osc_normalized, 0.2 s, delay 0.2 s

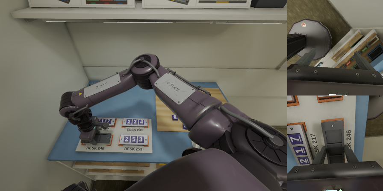R 480 13 45, 0 0 -100, -81 59 0, 51. L 240 122 30, 7 9 -99, 99 7 7, 110. Base. Head -34 46. Camera 120 -45 643, 57 -39 -72, -57 -82 0

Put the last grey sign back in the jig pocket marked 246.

[0.002, -0.005, -0.050, 0.000, 0.000, 0.000, 0.25, 0.000, 0.000, 0.000, 0.000, 0.000, 0.000, -1.00, 0.000, 0.000, 0.000, 0.000, 0.000]
